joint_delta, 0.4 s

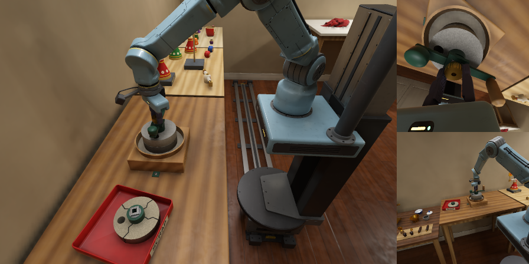R joints -41 44 -30 90 8 62 125, 580 214 165, 0 0 -100, 66 -75 0, 31. Torso joints 542. Base. Camera 383 767 557, 7 -77 -64, -100 -8 -2

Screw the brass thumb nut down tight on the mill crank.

R509497513498491495470494 B500500500
